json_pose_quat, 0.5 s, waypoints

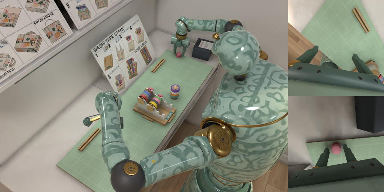R 546 -488 35, 0 0 -100, -99 -13 0, 45. L 448 320 177, -1 0 -100, 57 -82 -1, 110. Base. Camera 36 753 1048, 36 -58 -73, -85 -53 0
{"right": {"position": [0.546, -0.488, 0.035], "rotation": [0.000, 0.750, -0.661, 0.000], "gripper": 0.045}, "left": {"position": [0.448, 0.320, 0.177], "rotation": [0.003, -0.955, -0.297, 0.002], "gripper": 0.110}, "base": [0.000, 0.000, 0.000]}

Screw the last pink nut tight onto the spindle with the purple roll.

{"right": {"position": [0.544, -0.484, 0.047], "rotation": [0.001, 0.757, -0.653, 0.000], "gripper": 0.000}}
